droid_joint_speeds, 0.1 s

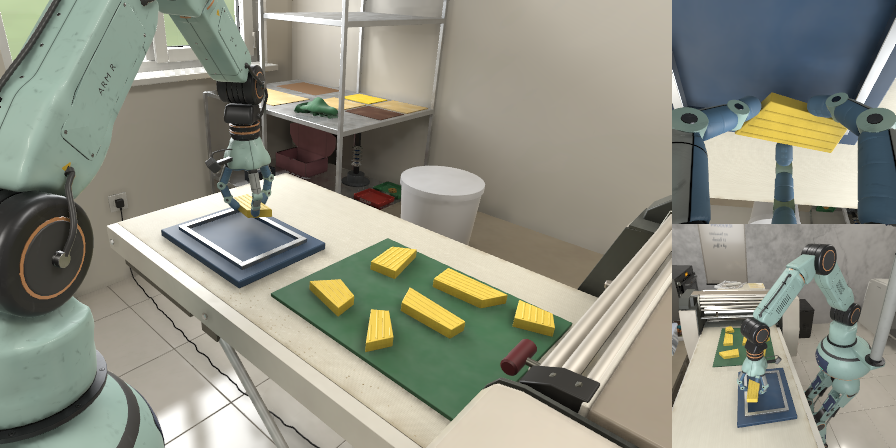R joints -24 32 93 -5 46 -35, 490 216 71, 4 0 -100, 46 89 1, 49, tips 0 -32 146, 28 16 146, -29 17 146. Torso joints 290. Base. Camera -151 -505 495, 71 55 -44, 62 -78 4

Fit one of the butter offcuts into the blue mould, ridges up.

[-0.04, 0.13, -0.19, 0.05, 0.14, -0.25, 0.76, 0.000, 0.000, 0.000, 0.000, 0.000, 0.000, 0.000, 0.000, 0.000, 0.000, 0.000, 0.000, 0.00]
